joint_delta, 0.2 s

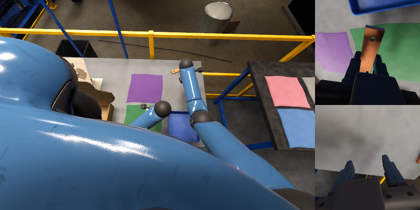R joints -31 37 57 -14 -89 -107, 607 37 93, 19 -17 -97, 67 74 0, 62. L joints -34 -17 131 -19 -110 -62, 319 134 119, 21 22 -95, -98 0 -21, 30. Torso joints 712. Base. Camera 84 24 833, 36 17 -92, 42 -91 0

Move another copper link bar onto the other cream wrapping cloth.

R514486524495490499500 L499501501499498500470 B501501513
